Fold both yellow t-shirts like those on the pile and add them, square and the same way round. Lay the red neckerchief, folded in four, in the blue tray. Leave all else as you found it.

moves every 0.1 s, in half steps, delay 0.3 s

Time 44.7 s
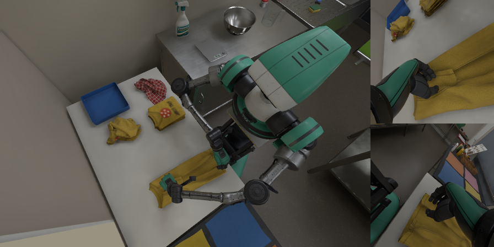C564 R566758317500600499559500419021t515529625i521565625m504565625r488565622l473567609e506711408 L495769287510599487558483420021t515471624i521435625m504435625r488435622l472433609e582695270

L510464508510500506500
L514470506510500506500
L516476503508500506500
L516482501506500504500
L512486500504500502500
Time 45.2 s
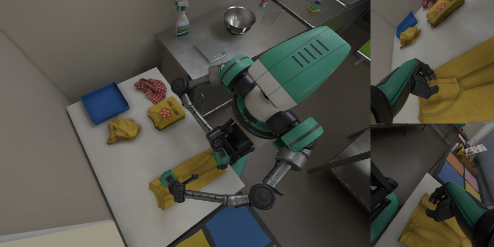C564 R566758317500600499559500419021t515529625i521565625m504565625r488565622l473567609e506711409 L495760291504600495558494419021t515471624i521435625m504435625r488435622l472433609e587693265

L506492500
L502498500502500500500
hold
hold
B499500500
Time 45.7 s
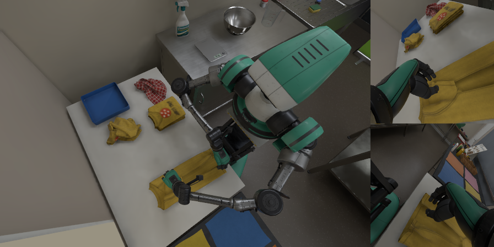C564 R566758317500600499559500419021t515529625i521565625m504565625r488565622l473567609e506711409 L499755292500600500558499419021t515471624i521435625m504435625r488435622l472433609e592692261

B491500500
B479500500
R506498504500500500500 B472500500
B477500500
hold
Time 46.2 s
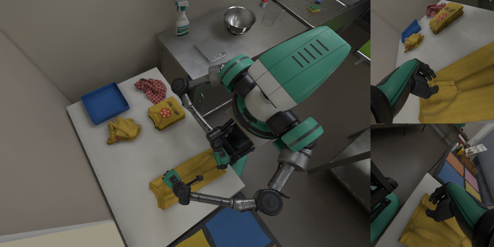C564 R567758318500600500559500419021t515529625i521565625m504565625r488565622l473567609e510711411 L500756293501600501558500419021t515471624i521435625m504435625r488435622l472433609e595693264

hold
hold
hold
hold
hold
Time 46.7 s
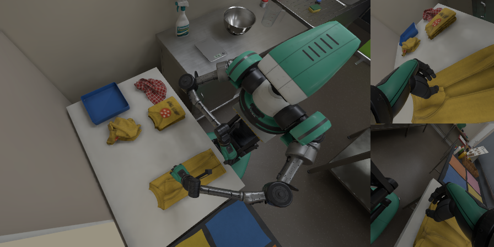C564 R576758323499600499559500419021t515529625i521565625m504565625r488565622l473567609e515711414 L508755298500600500558500419021t515471624i521435625m504435625r488435622l472433609e600693267

hold
hold
hold
hold
R496496506500506500500t500499500i500501500m500501500r500501500l500501500 L520494489500496500500t500501500i500499500m500499500r500499500l500499500
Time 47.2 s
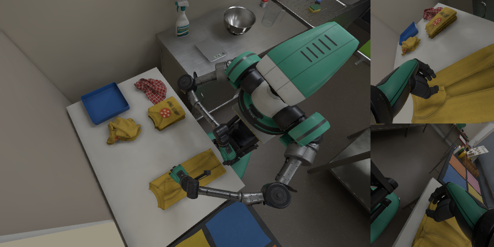C564 R575758323500600499559500419021t515529625i521565625m504565625r488565622l473567609e515711414 L507755298500600500558500419021t515471624i521435625m504435625r488435622l472433609e600693267

R488494510500514500500t500496500i500504500m500504500r500504500l500504500 L539490477500492500500t500504500i500496500m500496500r500496500l500496500
R480494513500522500500 L559486462500486500500r500496500l500496500
R474494515500528500500 L573486456500484500500
R473494517500532500500 L577486457500482500500e589480459
R475496517500532500500 L575488468500482500500e585478467
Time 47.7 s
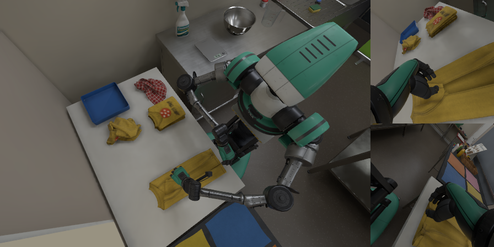C564 R573757324500600500553500415026t515527625i521567625m504567625r488568622l473570609e514711417 L512754294500600500562500421026t515474624i521433625m504432625r488432622l472430609e608691262

R477498517500530502500 L568490484500480500500
R477498517500530502500 L562496498500480500500
R478498515500532500500 L554498508500480500500
R478502515500532500500 L552502514500478498500
R480502515500530500500 L553504518500478498500
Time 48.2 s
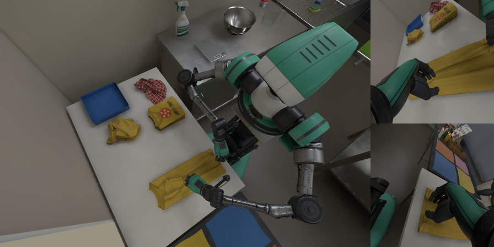C564 R566757328500600500528500404029t515525625i521569625m504569625r488569622l473571609e515711426 L531752286499600500574500433029t515475624i521431625m504431625r487431622l472429609e630687254

R482504515500530500500 L555506522500478500500
R482506513500532502500 L555508524502478500500
R484506511500532502500 L555510526502476500500
R486508506500530500500 L555512526500476498500
R486510504500530500500 L555516530500476498500
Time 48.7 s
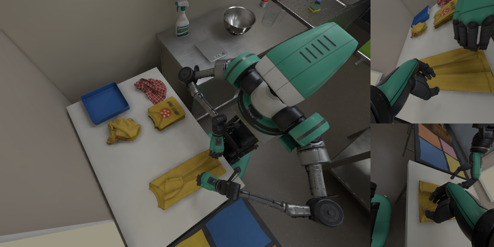C564 R560757331500600500499500400029t515525625i521569625m504569625r488569622l473571609e517714431 L545753291499600499586500450029t515475624i521431625m504431625r487431622l472429609e645685253

R488518500500530500500 L557524536500476498500
R490524498500528502500e508518488 L557532540500474500500
R492530498502524502500e510518488 L551538540500474500500e522510505
R494528496500522500500e512518490 L543542539500478500500
R496524498500516500500 L531534531500484500500
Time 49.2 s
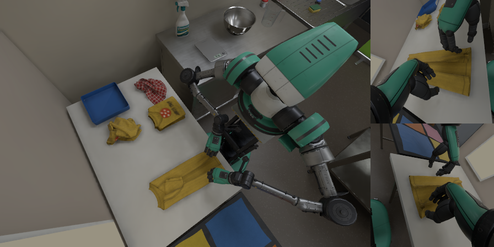C564 R557760333500600499473500404029t515525625i521569625m504569625r488569622l473571609e520717432 L558757298500600500595500468029t515475624i521431625m504431625r487431622l472429609e655686254

R496520498500512500500 L523524523500488500500
L512512512
R500504500
hold
hold
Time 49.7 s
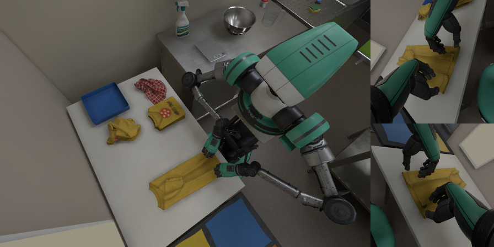C564 R555767332500600500457500410029t515525625i521569625m504569625r488569622l473571609e522721430 L568766306499600500599501485029t515475624i521431625m504431625r487431622l472429609e658690255

R498502500 L498502500
R496506498 L498506500
R494510496 L496512502500500498500
R492514496500500502500 L494514502
R492514496 L494514500
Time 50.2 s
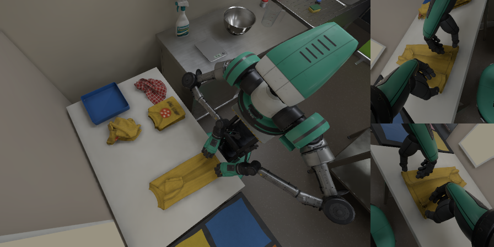C564 R555768332500600500456500410029t515525625i521569625m504569625r488569622l473571609e522722430 L569767307499600500599500486029t515475624i521431625m504431625r488431622l472429609e658690255

R494512496 L494512498
R496510498 L496510500
R498506498 L498506500
hold
R500500500 L500500500
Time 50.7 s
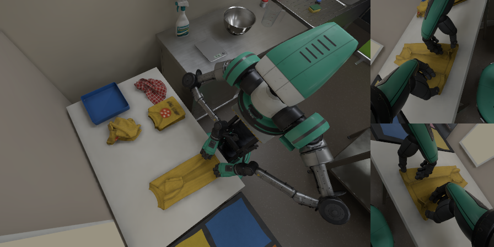C564 R553771331499600500456500410029t515525625i521569625m504569625r488569622l473571609e523722430 L567771307500600500599500486029t515475624i521431625m504431625r488431622l472429609e655692255

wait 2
L500500500
R500502500 L500502500
R500504500 L500504500
R500506500 L500506500
R500506500 L500506500
R500508500 L500506500
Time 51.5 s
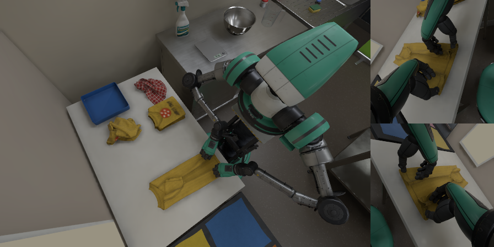C564 R553772331499600500456500410029t515525625i521569625m504569625r488569622l473571609e523723430 L567771307500600500599500486029t515475624i521431625m504431625r488431622l472429609e655693255

L500508500
R500506500 Lm500500501
hold
Rt499500499 Li500499500m500499501
hold
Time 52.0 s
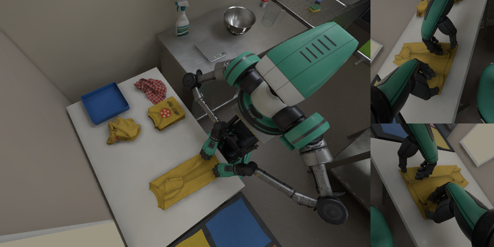C564 R553773331499600500456499410029t515525625i521568625m504568625r488569622l473571609e523723430 L567772307500600500599500486028t515475624i521432625m504432625r488431622l472429609e655693255

Ri500501501 Li500498501
Rm500501501 Lm500498501
hold
Ri501502500
Rt500500501 Li500497500
Rm500502501
Lm500498501
Rt500501500i500500501m500500501r500498500l500499500 Lt501499500i500499501m500500501r500502500l500501500
Rt500506500i500495500m500495500r500494500l500495500 Lt500495500i500503500m500505500r500505500l500505500
Ri500494500 Li500504500r500505500
Rt500505500i500493500m500494500r500494500l500495500 L502506500t500495500i500505500m500505500r500505500l500505500
Rt500505500i500494500m500495500r500494500l500495500 Lt500495500i500504500m500505500r500505500l500505500
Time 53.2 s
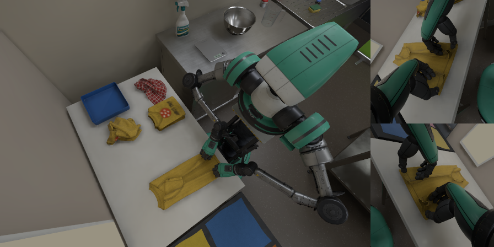C564 R553773331499600500456499410026t515526625i521567626m504567626r488567622l473569609e523723430 L567772307500600500599500486026t515474624i521432625m504433625r488433622l472431609e655693255

R500508502t500505500i500493500m500495500r500494500l500495500 Li500505500m500505500r500505500l500505500
Rt500506500i500493500m500495500r500494500l500494500 Lt500495500i500505500m500505500r500506500l500505500
R500506502t500506499i500492499m500495500r500494500l500494500 Lt500495500i500505500m500505500r500506500l500505500
Rt500507499i499491499m500495500r500494499l500494500 Lt500495500i500505500m500505500r500506500l500505500
Rt500507500i499492499m500495500r500494499l500494500 Lt500494500i500506500m500505500r500506500l500505500
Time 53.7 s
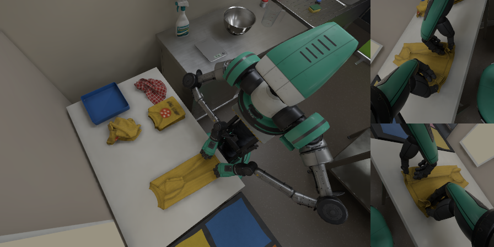C564 R553773330499600499456499410011t515533625i522559626m504559625r488557622l473561609e523723430 L567772307500600500599500486013t515468625i521439626m504440625r487441622l472439609e655693255

Ri500495499m500495500r500494500l500494500 L502508498t500494500i500506500m500506500r500506500l500505500
R498508502t501502499i500498499m500494500l500494500 Lt500493499i500507499m500506499r500506499l501505500
R498508502m500494500r500497500 L502506498t500492499i500508498m500506499l501505500
Rt501508498i499494498m500498499 Lt500492499i500508498m500506499
Rt502522494i499488496m501497497 Lt501495498i499504498m500501499
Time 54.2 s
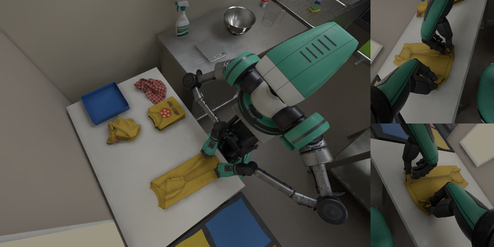C564 R553773330499600499456499410003t514536626i522554627m504553626r487549622l472552610e523723430 L567772308500600500599500486002t515462625i521445626m504447626r487450622l472446609e655693255

Rt503533487i498482493m501494496 L502508498t502482493i498511496m501505497l500501500
Rt505538482i498479491m501491495 Lt504470486i498517493m501508496
R500506502t504537482 L502506498t505466482i498520491m501510495
Ri496479490m500489494 Lt505469484i500520491
Rt505537482i498478490 Lt506473485
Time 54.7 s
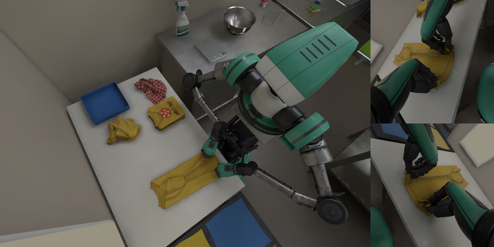C564 R553773330499600499456499410000t515538626i523552626m504553626r487547622l472549610e523723430 L567772308500600500599500486000t514455624i519448626m504451625r487453621l473451609e655693255

hold
R498508502m502490495
L502508498t506474486
R498506502
hold
L500506500
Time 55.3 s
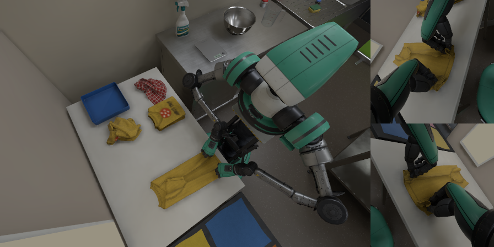C564 R553773330499600499456499410000t515539625i522553626m503551625r487547622l472549610e523723430 L567772307500600500599500486000t513451622i521449626m503452624r487453621l473451609e655693255

hold
hold
R498508500
hold
L502508498
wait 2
R496496500 L498496496
R490484496 L492484494500498498500
R484470491 L484470491
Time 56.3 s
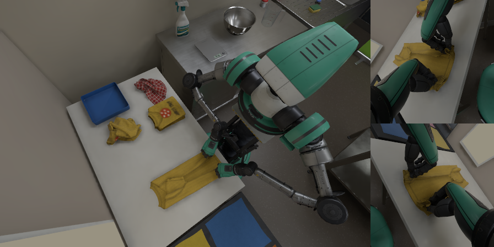C564 R553773330499600500456499410000t515539625i522553626m503552625r487547622l472549610e523723430 L567772307500600500599500486000t513451622i521449626m503452624r487453621l473451609e655693255

R480458489502500498500 L478458489
R476452487 L476452487
R473454485500502500500 L473454485
R471456483 L469456483
R471458483 L467458483t503494498i499508497m501501499r500496500l500496500
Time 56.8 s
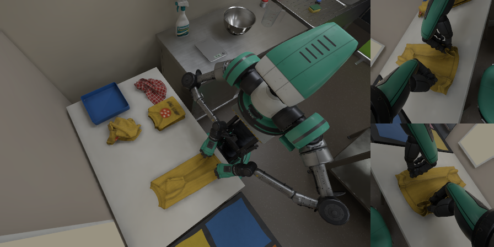C564 R549766329500600501456501410000t514540625i522553626m504551625r487547622l472549610e521720428 L564765305500600500599500487000t513451622i521449626m503452624r487453621l473451609e654690254

R469458483 L469458483500498500500
R469458483 L469460483t503492497m501502499
R471464485e486478488 L471464483
R476468487 L473468485t502496498i500507498m500501500
R480476491 L480476489t501502500i500504499m499499501
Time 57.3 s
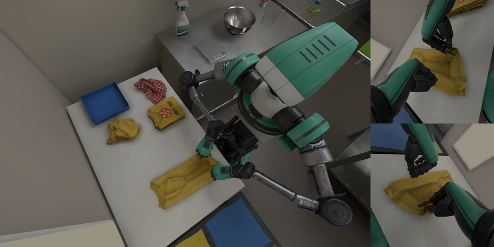C564 R542755324500600501455501411000t514540625i522553626m504551625r487547622l472549610e517716425 L556754301501600500599499488000t514452623i521447626m504451625r487450621l473448609e651687253

R488484492 L486484492t500504500i500503499
R494492496 L494492496
Li500501500
hold
Lt501499500
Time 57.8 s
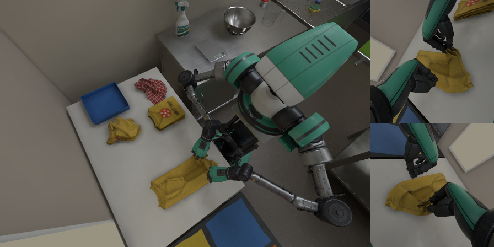C564 R537748321500600501455501410000t514540625i522553626m504551625r487547622l472549610e515713423 L550747297501600500599499488000t514455623i522449626m503451625r487449621l472447609e648685253

Lt501499499i500501499
R506506504 L506502502t500506501i501495501m500494501r500494501l499494501
R512514508 L512504506t500519502i501484502m499482502r500485501l499486501
R520522511 L520508507500502500500t500526501i500476501m499480500r500481501l500482500
R526526513 L524512509t500521500i500482500m501480500r500482500l500485500
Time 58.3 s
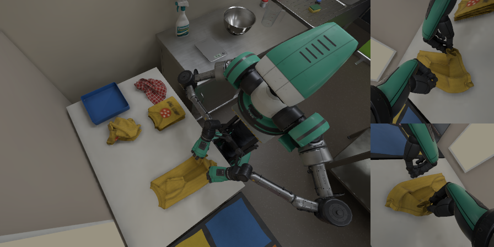C564 R537749321500600501455501411000t514540625i522553626m504551625r487547622l472549610e516713423 L551747298501600500599499488000t514457623i523447626m503448626r487448621l472445610e648685253

R529530515500500498500 L526516511500504500500i498489498m501489498r500488499l501491499
R529532515 L526516513t501504500i499497499m501495499l501493499
R528532513 L524518513500504500500i499499499e514498502
R528532513 L522520511
R528532513500498500500 L520522511500502500500t501499500i499501499
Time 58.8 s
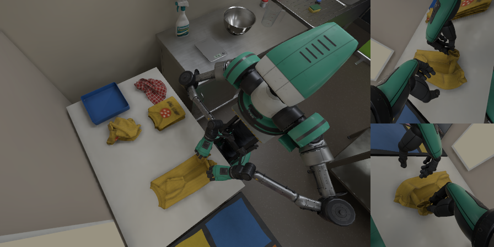C564 R543756325501600501455501411000t514540625i522553626m504551625r487547622l472549610e518717426 L557751300500600500599500485045t514483624i522423626m503423626r487424621l472424609e653686254

R528532513 L520524513500504500500
R528534513 L518528513m501500500
R526534513 L518530511500504500500
R522532511e508508508 L516530511
R516528509 L512526512
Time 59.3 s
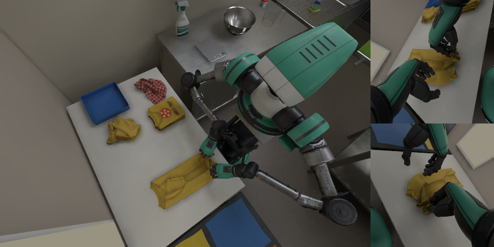C564 R551765328501600501456501410000t514540625i522553626m504551625r487547622l472549610e521721428 L562757303500600500598500483044t515483624i521424625m504423626r487423621l473422609e655687254

R510522506 L508520510
R508516506 L504514506
R504508502
hold
R500502500500500498500 L500500500
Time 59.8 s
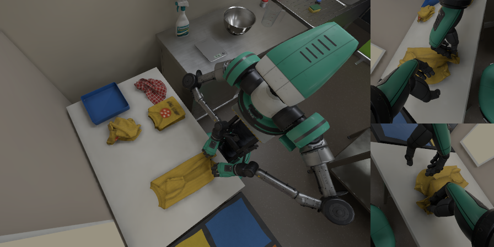C564 R555771331501600500456501410000t514540625i522553626m504551625r487547622l472549610e523723429 L565763306500600500598500481044t515483624i521424625m504423626r487423621l473422609e656689255

hold
hold
R500500502496496502500 L498496502500498500500t500498500i500502500m500503499r500503500l500502500
R500498504490490504500 L494492504500492500500t500496500m500502499
R502498506484484505500 L490492506498486500500t501487498i500506499m500504499
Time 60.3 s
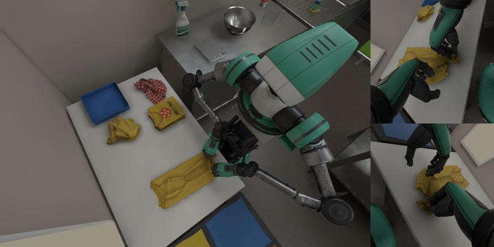C564 R555772331501600500456501410000t514540625i522553626m504551625r487547622l472549610e523723429 L565764306500600500598500481044t515483624i521424625m504423626r487423621l473422609e656690255

R500498506480480505500 L488492506498484500500t500499500i500501500m499500500
R498496506480476507500 L488492508500482500500t500492499i500505500m500503500
R500496506478476507500 L486494508500480502500t499505502i500498501m500500501
R500498506478476507500 L486498508500480502500t500505501
R500500506478476505500 L486498510500480502500t500506501i500497500
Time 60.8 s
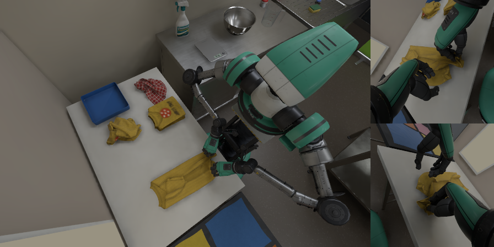C564 R555771331498599488468488406000t514540625i522553627m504551625r487547622l472549610e523721436 L563762307500600499600500491033t516476623i521428625m504426625r487426621l473424609e653691254

R498500506480476503500 L486500512498478500500
R498500506482474503500 L484504513498476500500
R498500506482474501500 L484510513500474500500
R496500504482474501500 L486514512500474500500e456520505
R498500504486480498500 L490518508500480500500
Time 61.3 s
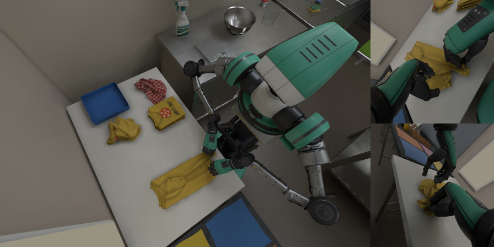C564 R555771332498595468493468406000t514540625i522553627m504551625r487547622l472549610e524715449 L559762310499600499599501513038t515480625i521427625m504427626r487426621l473424609e644696254

R498500504492486500500 L496520506500486500500
R500500502496492500500 L500526502
L500526500
L500524500
L500518500
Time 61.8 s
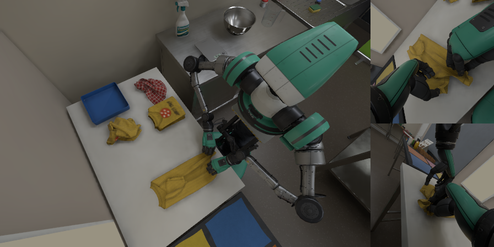C564 R554771333504591458508458409000t514540625i522553627m504551625r487547622l472549610e524711452 L556767312499600500596501529038t515480625i521427625m504427626r487426621l473424609e636701256

hold
hold
L500500502
hold
hold
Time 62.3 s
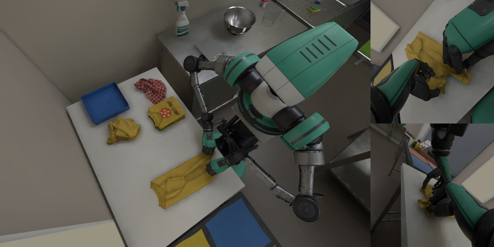C564 R554771333504591458508458410000t514540625i522553627m504551625r487547622l472549610e524711453 L556771312499600500596501529038t515480625i521427625m504427626r487426621l473424609e636702256

L500502500
L500506500
L500508500
L500508500
L502508500m500499500
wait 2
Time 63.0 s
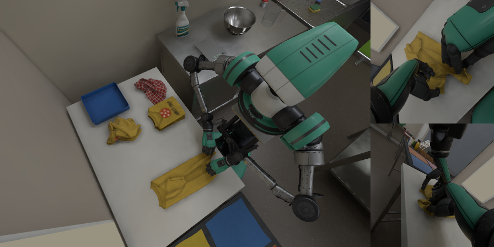C564 R554771333504591458508458410000t514540625i522553627m504551625r487547622l472549610e524711452 L556772312499600500596501529038t515480625i521427625m504427625r487426621l473424609e636703257

hold
Lm500498501
hold
L500506498
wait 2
Lt500497500i500502501m500501501r500502500l500503500
Lt500495500i500504501m500504501r500505500l500505500
L502506500t500495500i500505500l500505500
Lt500495500i500507499m500505500r500505500l500505500
Lt500495500i500507500m500505500r500505500l500505500
Lt500495500i500506500m500505500r500505500l500505500
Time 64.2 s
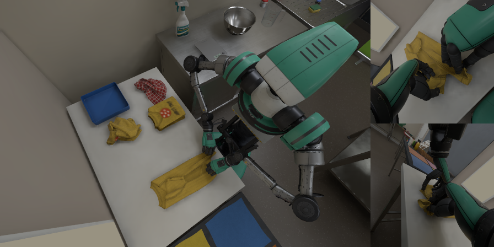C564 R554771333504591458508458410000t514540625i522553627m504551625r487547622l472549610e524711452 L556772312499600499596502529033t515477625i521429626m504430625r487429621l473427609e636703257

Lt500495500i500506500m500504501r500505500l500505500
Lt500495499i500507499m500504500r500505500l500505500
Lt500494499i500507499m500505500r500505500l500505500
Lt500495500i500506500m500504501r500505500l500505500
Li500505500m500504501r500505500l500505500
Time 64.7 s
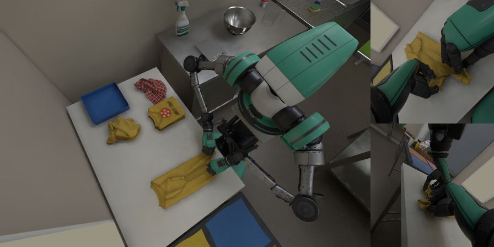C564 R554771333504591458508458410000t514540625i522553627m504551625r487547622l472549610e524711452 L556772312499600500596501529019t515471625i521437626m504437625r487436621l472435609e636703257

L502508500t500495500i500506500m500504500r500505500l500505500
Lt500494499i500507499m500505500r500505500l500505500
L502506500t500493499i500507499m500505500r500505500l500505500
Lt500497499i500503499m500505500r500505500l500505500
Lm500506500r500506500l501505500
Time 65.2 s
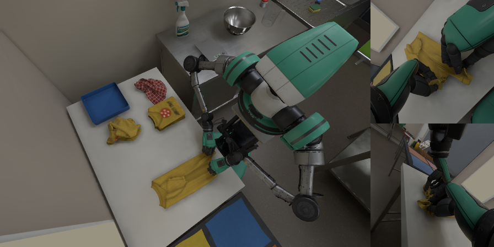C564 R554771333504591458508458410000t514540625i522553627m504551625r487547622l472549610e524711452 L556772312499600499596502529007t515466625i521445626m504444625r487445622l472444609e636703257

Lt501485495i499509497m500503498
Lt503472489i498515494m501505496
Lt504464483i498520491m501507495l500501500
hold
Lt505467484
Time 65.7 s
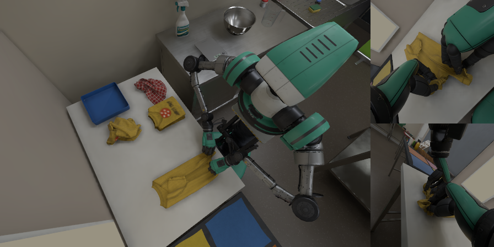C564 R554771333504591458508458410000t514540625i522553627m504551625r487547622l472549610e524711452 L556772312499600499596501529002t515465625i521448626m504448625r487452622l473451609e636703257

hold
hold
Lm500508496
hold
L502508498
hold
L502506498
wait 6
R500500498504504500500 L504504496498504498500
R500498496508510500500 L506500494498508498500
R502496494512514500500 L510496490500514498500
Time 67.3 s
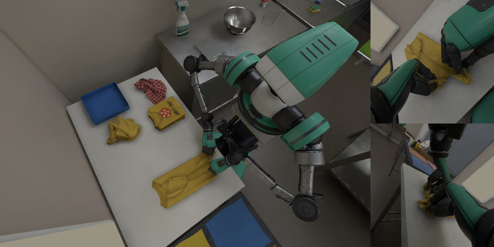C564 R554771333504591458508458410000t514540625i522553627m504551625r487547622l472549610e524711453 L556772312499600500596501529000t515463624i521448626m504448625r487452622l472451609e636703257

R502496494516518499500 L514492486500518498500
R502494494520520499500e487506470 L516488485500520500500
R500492496520522499500 L514488486500520500500
R498490496518522497500 L513490484500522500500
R498492496518522495500 L515490483500524500500
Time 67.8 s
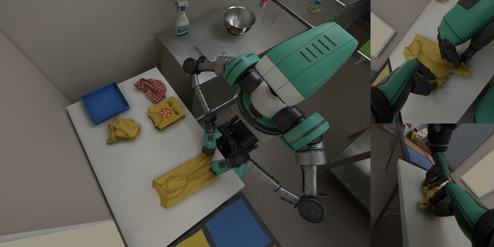C564 R554770332500595468497468405000t514540625i522553627m504551625r487547622l472549610e524712450 L559771310500600499598500518000t515462624i521447626m504448625r487453622l472451609e640700256

R498490494520522497500 L515490483502526500500
R498488494520520497500 L515490483502526500500
R496486494518520497500 L512488486500520498500
R494484492514520498500 L506484492500516498500
R490478490512518496500 L496480492500510500500
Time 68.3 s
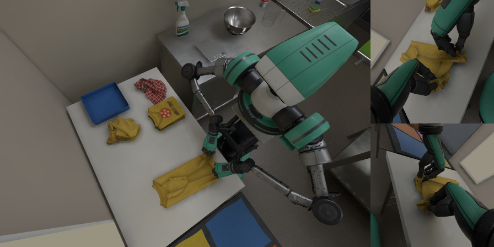C564 R554768331498599486475486404000t514540625i522553627m504551625r487547622l472549610e521716439 L563768306500600499600500494000t515462624i521447626m504448625r487453622l472451609e652693254

R486474490510514496500 L490476490
R484472489508512498500 L486474490500502500500
R484474489508512498500e487490470 L486474490
R488478490506510498500 L486478492
R490486494504506500500 L490484494
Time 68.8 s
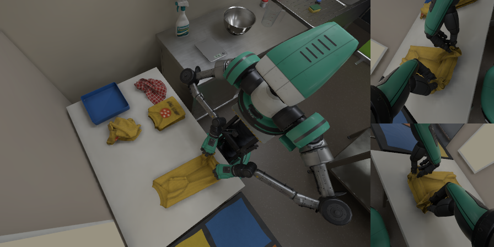C564 R551763330500600496462497408000t514540625i522553626m504551625r487547622l472549610e519717432 L562763303500600499599500486000t515462624i521447626m504448625r487453622l472451609e654690254

R496492496 L494492496
hold
R500498500500500500500
hold
hold
